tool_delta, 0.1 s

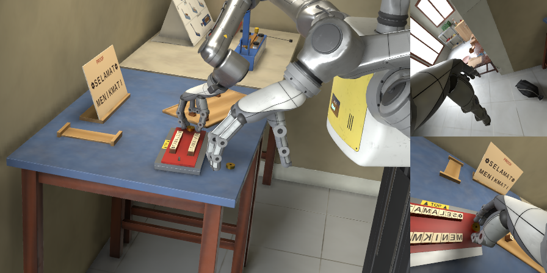R 29 771 1853, 0 100 1, -82 0 57, 29, tips 15 28 134, 26 73 136, 7 73 135, -11 43 71. L 119 482 1038, 0 100 0, 99 0 16, 104, tips 9 10 133, 25 -112 135, 6 -113 135, -11 -113 131. Base. Camera 815, 3 40 92, 100 -9 0

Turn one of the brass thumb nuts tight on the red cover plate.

R500500500500500500490t501506501i500494500m500495501r500500499 L500500500500500500500 B500500500
